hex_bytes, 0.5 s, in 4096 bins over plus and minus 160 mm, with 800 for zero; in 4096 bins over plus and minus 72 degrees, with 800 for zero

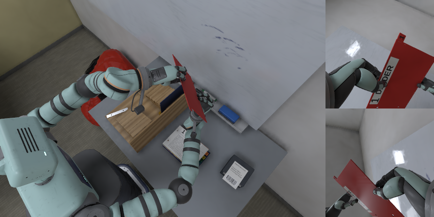R 81 620 346, -47 -88 3, 87 -45 22, 0, tips 12 34 104, 17 43 105, 2 43 104. L 20 503 355, 52 77 37, -80 59 -12, 0, tips 12 -31 104, 17 -43 105, 3 -43 105. Base. Camera 1872, -7 89 45, 100 8 0

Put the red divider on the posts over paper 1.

800800800800800800FFF800800800800800800800800800800800800800800800CEB80087E80880177E8027FE782803800800800
